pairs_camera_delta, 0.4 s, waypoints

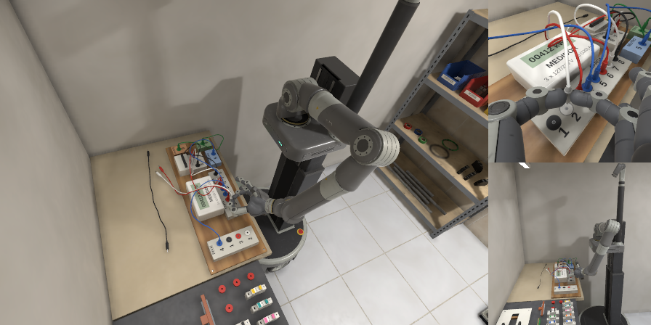R -52 158 1170, -85 -8 51, 44 -65 62, 4, tips 0 -16 159, 30 91 178, 0 11 161, -30 91 178. Base. Camera 1952, 11 -64 -76

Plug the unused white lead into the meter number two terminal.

position x=+3 y=+8 z=+5 grip=-4 thumb thumb_x=+0 thumb_y=+9 thumb_z=-6 index index_x=+0 index_y=+2 index_z=-1 middle middle_x=+0 middle_y=-14 middle_z=-8 ring ring_x=+0 ring_y=+3 ring_z=-1 | base forward=+0 left=+0 turn_left=+0.0
